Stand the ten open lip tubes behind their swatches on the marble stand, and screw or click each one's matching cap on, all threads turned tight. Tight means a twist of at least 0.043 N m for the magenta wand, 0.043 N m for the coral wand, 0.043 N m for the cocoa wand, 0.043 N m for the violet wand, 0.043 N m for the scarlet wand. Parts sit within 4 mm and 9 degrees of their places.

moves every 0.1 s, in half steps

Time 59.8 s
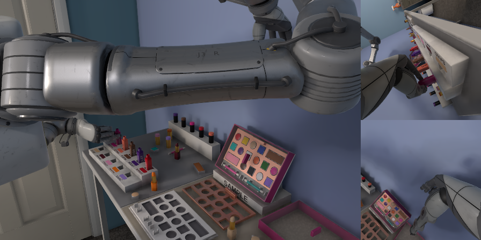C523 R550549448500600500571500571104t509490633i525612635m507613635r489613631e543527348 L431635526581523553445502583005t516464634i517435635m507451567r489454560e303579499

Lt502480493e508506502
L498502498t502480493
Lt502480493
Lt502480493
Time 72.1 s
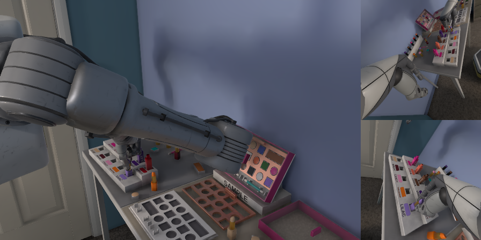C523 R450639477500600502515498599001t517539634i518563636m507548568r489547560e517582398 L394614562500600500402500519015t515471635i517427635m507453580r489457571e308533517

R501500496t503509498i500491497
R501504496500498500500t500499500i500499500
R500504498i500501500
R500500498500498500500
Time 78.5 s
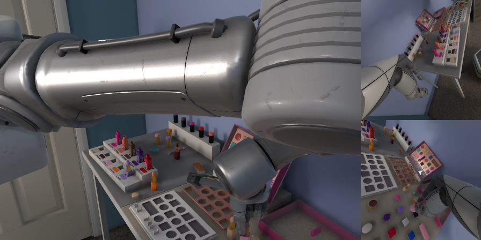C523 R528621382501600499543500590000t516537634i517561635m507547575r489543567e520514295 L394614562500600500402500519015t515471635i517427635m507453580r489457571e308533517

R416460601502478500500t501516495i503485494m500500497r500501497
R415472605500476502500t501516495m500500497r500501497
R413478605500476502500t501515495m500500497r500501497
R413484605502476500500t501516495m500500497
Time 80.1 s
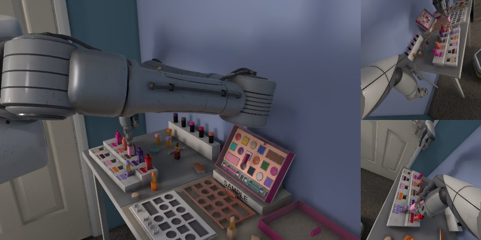C523 R453616476501600499474501597001t516538634i518561635m507549568r489547560e527557403 L394614562500600500402500519015t515471635i517427635m507453580r489457571e308533517

R421536598504478503500e424526593
R429550588504480501500e423532576
R443560570504484501500e430540555
R469554543502492500500
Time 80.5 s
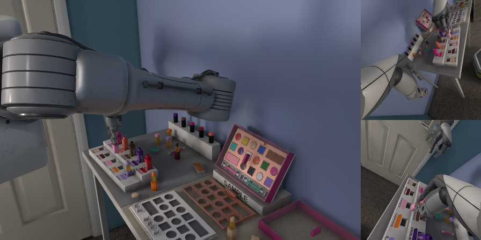C523 R436625497501600499459501591001t516538634i518561635m507549568r489547560e511563420 L394614562500600500402500519015t515471635i517427635m507453580r489457571e308533517

R489542516
R500524502504500503500 L501496496
R503510496
R503502496502500500500
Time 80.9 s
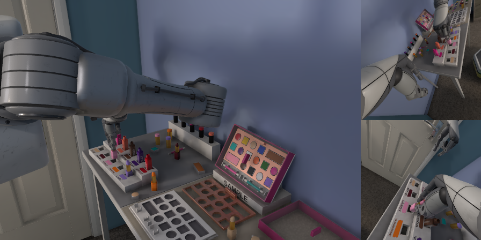C523 R433633501500600500456500590001t516538634i518561635m507549568r489547560e508567421 L394614562500600500402500519015t515471635i517427635m507453580r489457571e308533517

hold
hold
hold
hold
hold
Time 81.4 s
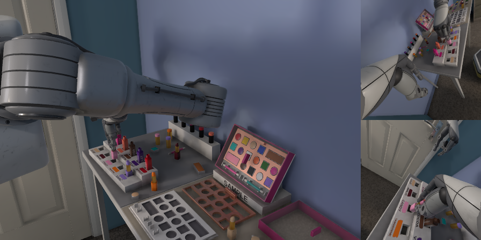C523 R433633501500600500456500590001t516538634i518561635m507549568r489547560e508567421 L394614562500600500402500519015t515471635i517427635m507453580r489457571e308533517

R503498496
hold
R501498496
hold
hold
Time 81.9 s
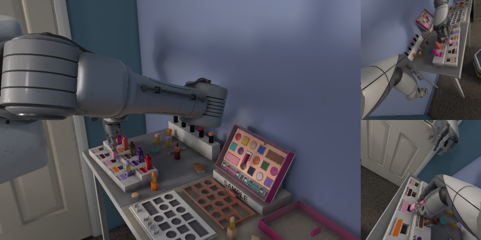C523 R433633501500600500456500590001t516538634i518561635m507549568r489547560e508567421 L394614562500600500402500519015t515471635i517427635m507453580r489457571e308533517

R497504495502506498500
R495508495505512497500
R495512497504510499500
R496514497504506499500
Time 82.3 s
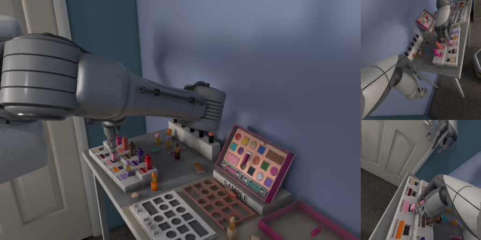C523 R432636501501600502462498593001t516538634i518561635m507549568r489547560e507569421 L394614562500600500402500519015t515471635i517427635m507453580r489457571e308533517

R498518498
R500516498
R500510498
hold
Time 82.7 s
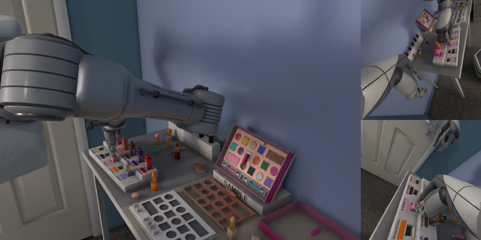C523 R432639501502600503463498593001t516538634i518561635m507549568r489547560e506571420 L394614562500600500402500519015t515471635i517427635m507453580r489457571e308533517

hold
hold
R501500496t502508498i501492498
R501504496500498500500t500499500i500499500e498490508
Ri500501500e498488508
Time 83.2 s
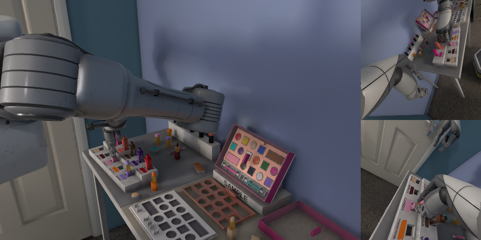C523 R432639501501600503462498593002t516537634i518561636m507549567r489547560e506570421 L394614562500600500402500519015t515471635i517427635m507453580r489457571e308533517

hold
Rt500500499i500501500
Rt500499500i500501500
Rt499495500i499505500m500500501
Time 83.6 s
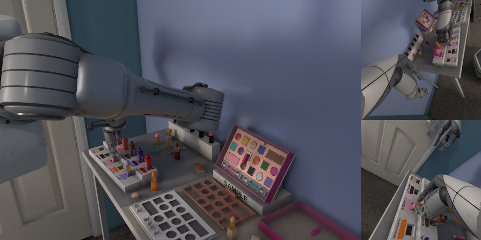C523 R432640501502600503462498592005t516535634i518563636m507549567r489547560e506570421 L394615562500600500402500519015t515471635i517427635m507453580r489457571e308533517

R498498498t498491500i498512499m500500502r500498505
Rm500498508r500497507
R498494498t499496500i499507500m500499505r500498508
R501480496m499498508r500499506e504476511
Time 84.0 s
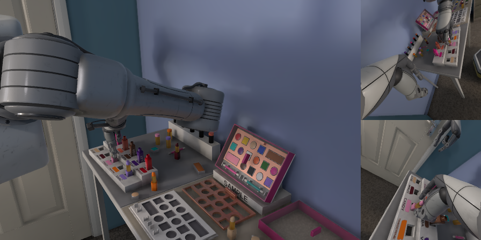C523 R432639501502600503462498592017t515527634i517574635m507547574r489544567e506569421 L394614562500600500402500519015t515471635i517427635m507453580r489457571e308533517

R503462495500504500500m500500502e510464512
R511440486500508500500m500500502r500500502e520460502
R526426473500514500500m500500502r500500501e531462488
R551442449498526502500r500500501e546480462
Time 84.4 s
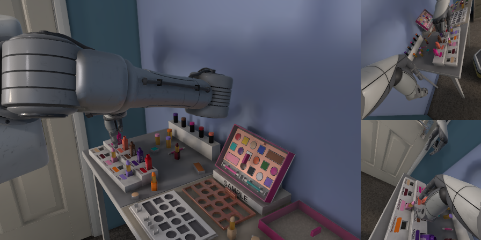C523 R436626497502600503470497595017t515527634i517574635m507547577r489544571e511561421 L394614562500600500402500519015t515471635i517427635m507453580r489457571e308533517

R574468427498538502500
R586486418498542500500m500500502
R589496416498544500500
R587506416496546501500m500501502
